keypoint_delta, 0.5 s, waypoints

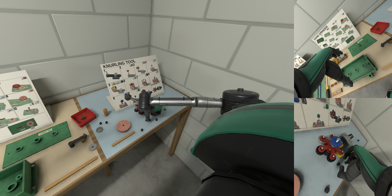R 41 489 452, 1 100 -1, 48 1 88, 13, tips 17 27 106, 17 67 108, 6 43 75, -10 40 66, -22 39 60. L -458 267 74, 0 100 0, 61 0 -79, 96, tips 15 12 123, 21 -106 124, 4 -106 125, -13 -107 122, -28 -104 102. Base. Head -38 34. Camera 1369, 3 61 79, 100 -4 0

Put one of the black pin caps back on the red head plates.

R501511500498499496502499504t500500500i500500500m500500500r500500500l500500500 L500500500 B500500500 E501500
